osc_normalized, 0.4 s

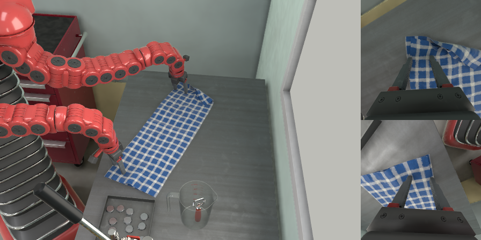R 510 298 17, -1 14 -99, -100 -7 0, 48. L 293 789 16, -12 25 -96, 91 40 -1, 47. Camera 1349 -79 1184, -54 45 -71, 63 78 1

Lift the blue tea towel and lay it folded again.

[0.000, 0.004, -0.028, 0.000, 0.000, 0.000, -0.20, 0.003, 0.000, -0.007, 0.000, 0.000, 0.000, -0.18]
